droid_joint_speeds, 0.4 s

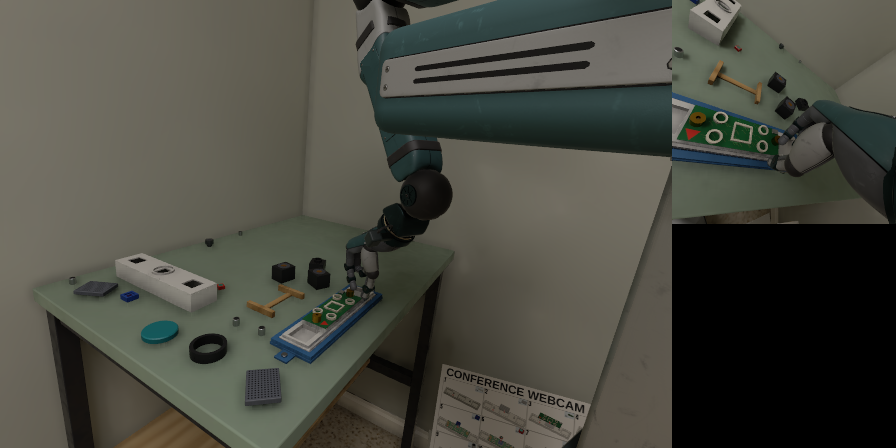R joints 2 76 138 -72 0, 350 5 848, 2 0 -100, 100 -3 2, 11, tips 15 29 124, 15 65 125, 6 44 74. Torso joints 838. Base. Camera -108 387 1133, 79 -55 -26, -55 -83 8

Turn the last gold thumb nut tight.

[-0.06, 0.04, -0.03, 0.00, 0.02, 0.88, 0.000, 0.000, 0.000, 0.000, 0.000, 0.000, 0.000, 0.000, 0.000, -0.002, 0.000, 0.000, -0.002]
